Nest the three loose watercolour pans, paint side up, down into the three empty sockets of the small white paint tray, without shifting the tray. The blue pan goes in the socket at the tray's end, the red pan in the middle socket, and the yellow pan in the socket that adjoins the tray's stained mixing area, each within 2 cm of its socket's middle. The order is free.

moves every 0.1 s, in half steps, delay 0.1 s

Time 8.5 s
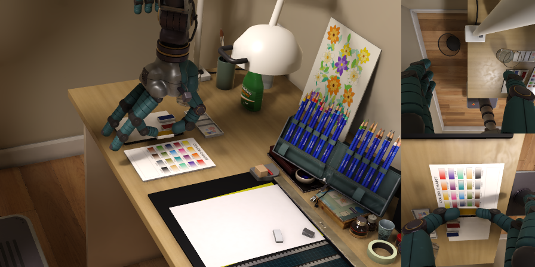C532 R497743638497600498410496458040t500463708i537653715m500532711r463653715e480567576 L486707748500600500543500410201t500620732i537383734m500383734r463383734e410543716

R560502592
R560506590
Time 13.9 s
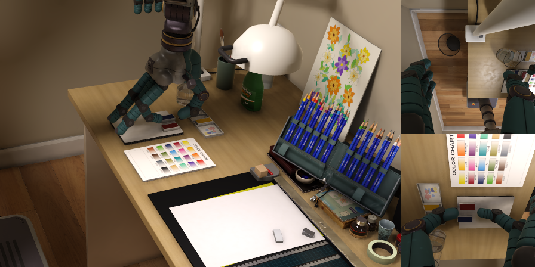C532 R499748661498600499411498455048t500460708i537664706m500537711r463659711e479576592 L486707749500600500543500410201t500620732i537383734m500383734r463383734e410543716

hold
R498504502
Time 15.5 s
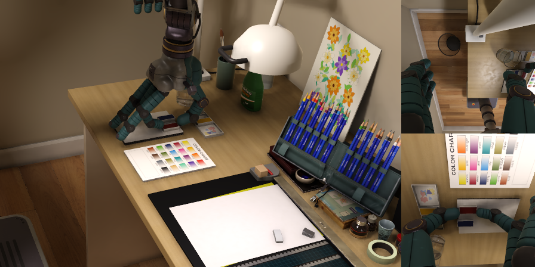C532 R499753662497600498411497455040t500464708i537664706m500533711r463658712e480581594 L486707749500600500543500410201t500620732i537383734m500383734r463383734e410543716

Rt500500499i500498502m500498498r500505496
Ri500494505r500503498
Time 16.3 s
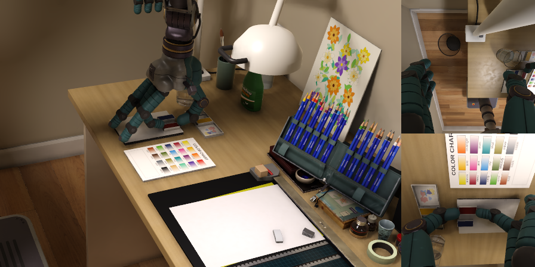C532 R499753662497600498411497455040t500463708i537655714m500532710r463658712e480581594 L486707749500600500543500410201t500620732i537383734m500383734r463383734e410543716

R500478500r500498502
R507464507
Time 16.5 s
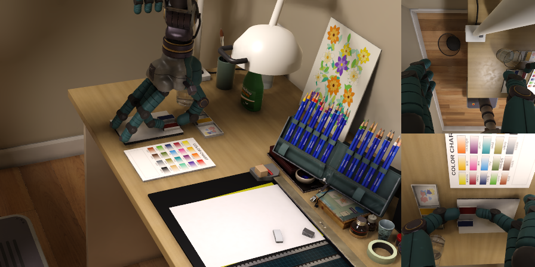C532 R499753662497600498411497455040t500463708i537654715m500532710r463656714e480580594 L486707749500600500543500410201t500620732i537383734m500383734r463383734e410543716

R517458517m500498500r500501499
R537464534
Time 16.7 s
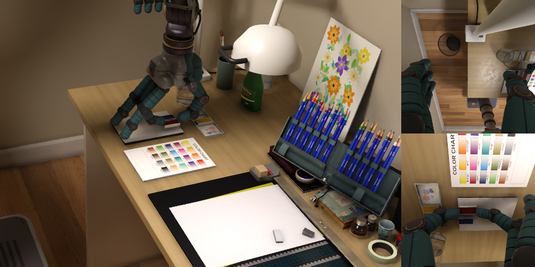C532 R500748663498600499411497455040t500464708i537654715m500532710r463655715e479577593 L486707749500600500543500410201t500620732i537383734m500383734r463383734e410543716

R554476551
R565494561r500500499
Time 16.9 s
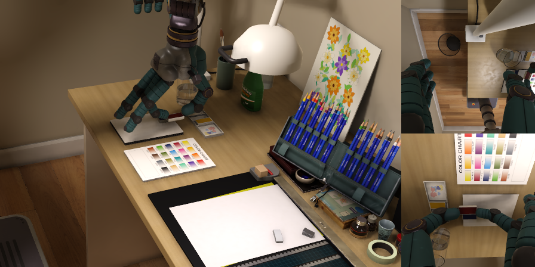C532 R503745665498600499411497455040t500464708i537654715m500532711r463656714e479578594 L486706749500600500543500410201t500620732i537383734m500383734r463383734e410543716

R565510563r500498501
R552522551502502498500r500497502
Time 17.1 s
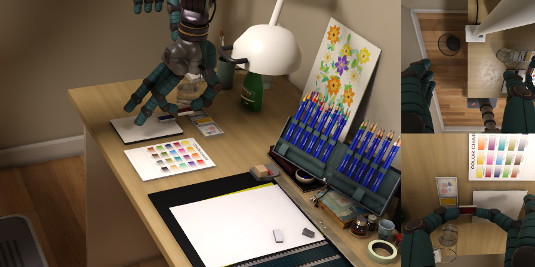C532 R510744672496600498411496455040t500463708i537654715m500532711r463657713e479583597 L486707749500600500543500410201t500620732i537383734m500383734r463383734e410543716

R540524539r500497502
R525520524
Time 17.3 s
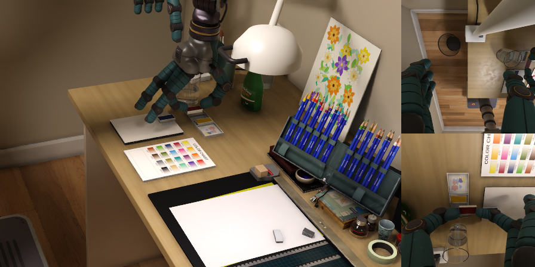C532 R517747679495600497410494456040t500463708i537654715m500532711r463655714e478594604 L486707749500600500543500410201t500620732i537383734m500383734r463383734e410543716

R512514512
hold
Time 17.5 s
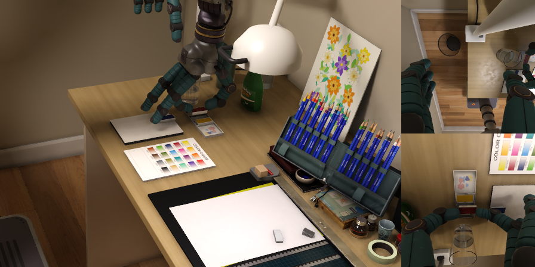C532 R520749681495600497410494456040t500463708i537654715m500532711r463653715e478596605 L486707749500600500543500410201t500620732i537383734m500383734r463383734e410543716

R500500498
R500496498
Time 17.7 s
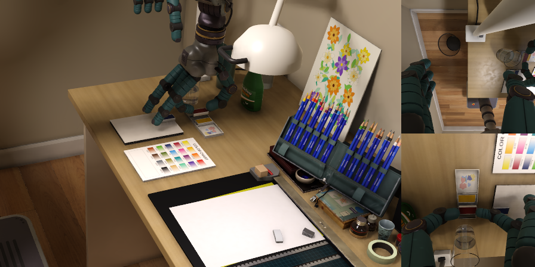C532 R520751681496600498410496456040t500463708i537654715m500532711r463653715e478597606 L486707749500600500543500410201t500620732i537383734m500383734r463383734e410543716

hold
R498498498
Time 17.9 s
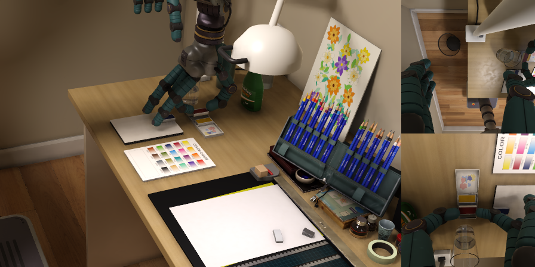C532 R520750681497600498410497456040t500463708i537654715m500532711r463653715e478596605 L486707749500600500543500410201t500620732i537383734m500383734r463383734e410543716

R498504498502500498500
R500508498
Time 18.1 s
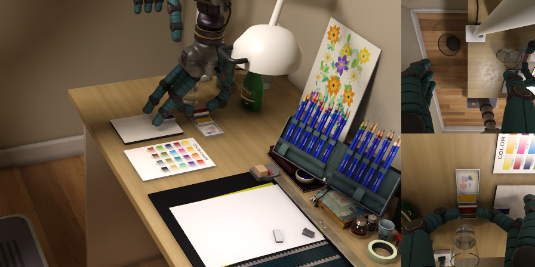C532 R520751681497600498410497456040t500463708i537654715m500532711r463653715e478596605 L486707749500600500543500410201t500620732i537383734m500383734r463383734e410543716

R498508498
R498506498
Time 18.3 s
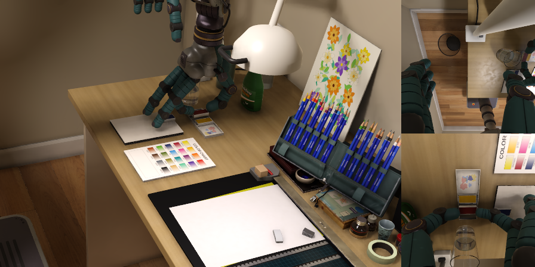C532 R520752681498600499410498456040t500463708i537654715m500532711r463653715e478596605 L486707749500600500543500410201t500620732i537383734m500383734r463383734e410543716

R498504498
R500504498
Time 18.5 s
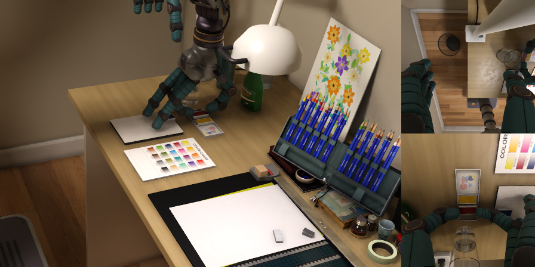C532 R520753682498600499410498456040t500463708i537654715m500532711r463653715e478597606 L486707749500600500543500410201t500620732i537383734m500383734r463383734e410543716

R500502498
R498502498
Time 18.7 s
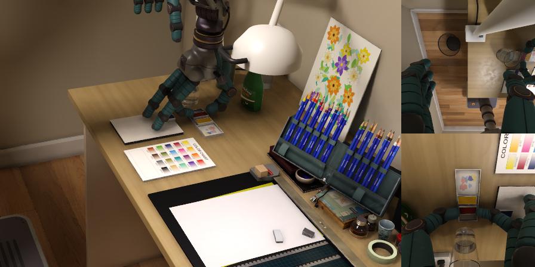C532 R520754681498600499410498456040t500463708i537654715m500532711r463653715e478598606 L486707749500600500543500410201t500620732i537383734m500383734r463383734e410543716

Rm500499500
Rt500499500m500501500
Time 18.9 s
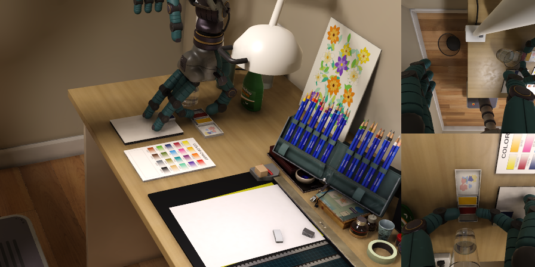C532 R520754681498600499410498456040t500463708i537654715m500532711r463653715e478598606 L486707749500600500543500410201t500620732i537383734m500383734r463383734e410543716

Rt500498500m500502500
Rt500497500m500503500
